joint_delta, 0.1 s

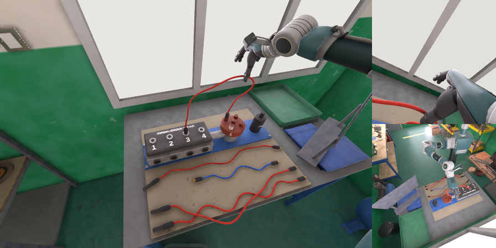R joints 117 54 -113 89 79 -42 40, 689 -232 400, 26 12 -96, 96 9 27, 94, tips 15 -8 124, 24 101 126, 6 101 126, -10 41 66, -21 39 60. Torso joints 781. Base. Camera 133 -6 681, 67 0 -74, -1 -100 0

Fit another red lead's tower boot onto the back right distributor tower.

R502516502505501493491499t500500500i500501500r500500500l500500500 B500500500
